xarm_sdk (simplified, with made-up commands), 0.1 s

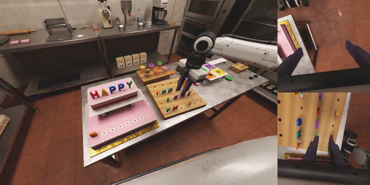R 433 -339 162, 0 0 -100, -100 -7 0, 30. L 392 411 320, 0 0 -100, 0 100 0, 128. Base. Head -15 48. Camera 146 -21 553, 65 -17 -74, -26 -97 0
right.set_servo_cartesian([433.0, -339.1, 162.0, 179.9, 0.2, -85.8])
right.set_gripper_position(199)
left.set_servo_cartesian([392.3, 411.3, 320.1, 179.7, -0.1, -180.0])
left.set_gripper_position(850)
base.move(0.0, 0.0, 0.0)
head.move(-14.9, 48.0)

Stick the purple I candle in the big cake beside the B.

right.set_servo_cartesian([445.5, -387.3, 146.8, 180.0, -0.2, -85.9])
left.set_servo_cartesian([392.4, 411.4, 320.0, 179.7, -0.1, -180.0])
head.move(-15.1, 48.0)
